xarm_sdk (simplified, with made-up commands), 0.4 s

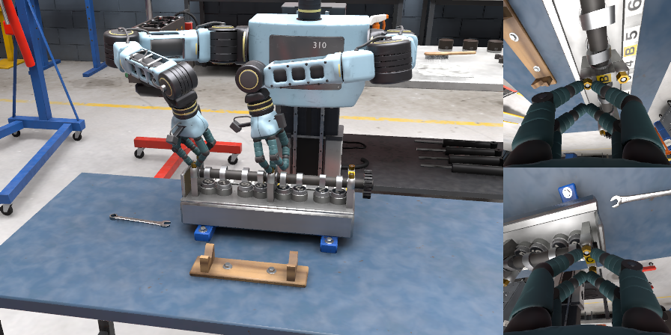R 356 -243 989, -29 6 -96, -21 -98 0, 8, tips 18 -13 131, 19 12 131, -19 6 128, -19 -7 128. L 375 -38 988, 7 28 -96, -97 23 0, 8, tips 19 13 130, 19 -12 131, -19 -7 128, -19 5 128. Base. Camera 1542 127 1516, -89 -17 -41, -19 98 -1
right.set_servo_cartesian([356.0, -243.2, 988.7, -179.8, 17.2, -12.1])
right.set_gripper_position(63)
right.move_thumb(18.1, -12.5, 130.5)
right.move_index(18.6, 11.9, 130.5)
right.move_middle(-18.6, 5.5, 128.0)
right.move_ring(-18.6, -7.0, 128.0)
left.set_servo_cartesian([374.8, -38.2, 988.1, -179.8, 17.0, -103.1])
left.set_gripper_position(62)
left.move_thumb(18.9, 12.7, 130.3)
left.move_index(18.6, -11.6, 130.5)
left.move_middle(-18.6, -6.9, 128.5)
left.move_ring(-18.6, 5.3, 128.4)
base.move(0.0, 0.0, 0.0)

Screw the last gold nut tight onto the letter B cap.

right.set_servo_cartesian([356.0, -242.8, 989.6, -179.6, 17.1, -13.8])
right.set_gripper_position(0)
right.move_thumb(18.1, -4.5, 127.4)
right.move_index(18.6, 0.4, 125.5)
right.move_middle(-18.6, 1.2, 125.9)
right.move_ring(-18.6, -2.6, 125.6)
left.set_servo_cartesian([386.0, -47.0, 988.5, -180.0, 17.3, -155.1])
left.set_gripper_position(0)
left.move_thumb(18.7, 6.5, 127.9)
left.move_index(18.6, -0.6, 125.7)
left.move_middle(-18.6, -0.8, 125.9)
left.move_ring(-18.6, -0.8, 125.7)
